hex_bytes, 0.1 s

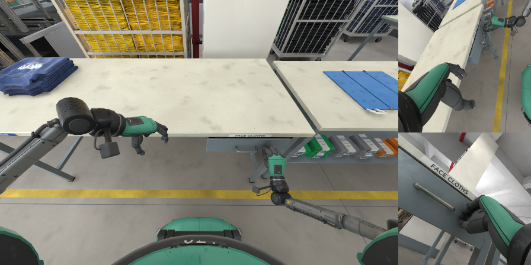R 329 583 343, 0 37 93, 0 -93 37, 3, tips 15 38 125, 24 55 125, 6 56 126, -9 40 66, -21 39 60. L -156 383 244, 0 100 -1, -76 -1 -65, 67, tips 15 -6 124, 24 -88 125, 6 -88 125, -10 -40 66, -21 -39 60. Base. Head 0 45. Camera 1284, 0 79 62, 100 0 0

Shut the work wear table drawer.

80080A817800800800DD48008008008008008008008008008008008008008008008008008008008008004D7800800800800800800800800800800800800800800800800800800800800
